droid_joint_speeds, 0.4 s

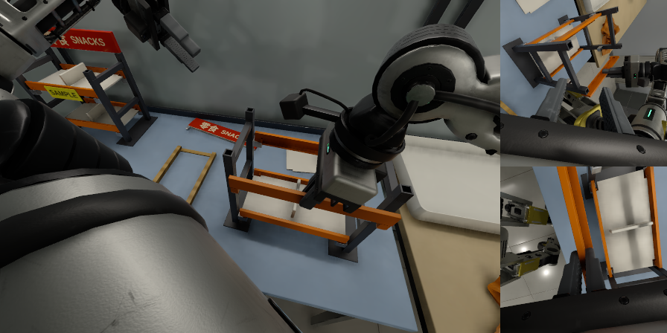R joints 92 2 -84 104 -83 84 -16, 285 112 255, -11 19 -98, 88 48 0, 7. L joints 108 104 -87 94 -38 98 -3, 308 424 379, 22 -78 -59, -22 -62 75, 46. Torso joints 443. Base. Head 45 49. Camera 95 55 532, 46 46 -75, 71 -71 0

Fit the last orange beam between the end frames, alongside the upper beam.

[-0.01, -0.02, -0.01, -0.07, -0.01, 0.00, -0.06, 1.00, 0.00, 0.00, 0.00, 0.00, 0.00, 0.00, 0.00, 0.59, 0.000, 0.000, 0.000, 0.000, 0.00, 0.00]
